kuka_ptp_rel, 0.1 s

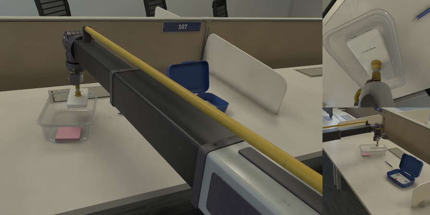R joints 37 90 296 284 0 -90 30, 893 -644 101, 0 0 -100, -92 -38 0, 0. Torso joints 549. Camera 292 134 544, 31 -84 -44, -92 -37 7

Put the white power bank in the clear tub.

PTP_REL {A1 -0.23, A2 -0.96, A3 1.7, A4 1.8, A5 -0.05, A6 0.85, A7 1.10}
